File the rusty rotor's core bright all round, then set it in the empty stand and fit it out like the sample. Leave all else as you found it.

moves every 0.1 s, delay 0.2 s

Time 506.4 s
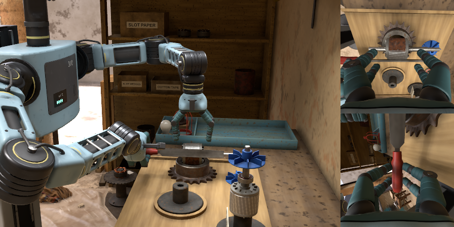C516 R482609518515543589497590457015t518485629i519516630m481517630r481483630e432575406 L517596523502600503600498490080t519548631i519452631m481452631r481548631e488541592

R451497509494499500500 L498500495510500498500
R446495510492497502500e501474489 L497500495511500498500
R471497507499495501500 L498500495511500498500
R501502503508496500500 L499501495510500499500
R525505500515496499500 L499502495510500499500
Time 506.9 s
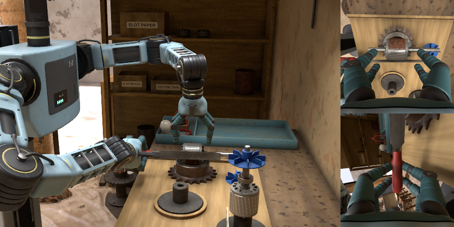C516 R472609519517540590497592460015t518485629i519516630m481517630r481483630e429571403 L516596521504598519599498490080t519548631i519452631m481452631r481548631e489539582

R534506498519497498500 L499502495510500499500
R536506498522497497500 L498502495510500498500e498494474
R533506498522498497500 L498503496511500498500e497494472
R523503497517502497500 L499508499510500498500e496493476
R509500495509506498500 L500513502510500499500
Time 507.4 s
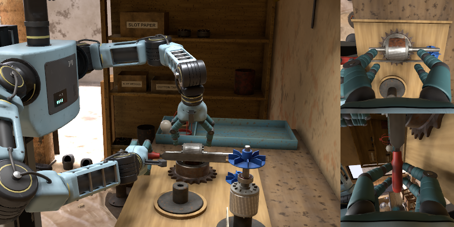C516 R483611518516517597500598483015t518485629i519516630m481517630r481483630e423588411 L516597518505594534599498490080t519548631i519452631m481452631r481548631e489538571

R497499491503505499500 L500518505510500499500
R490498488 L499519506510500499500
R487499487 L499519508507500499500
R488498490 L500518509
R491499496 L500512508
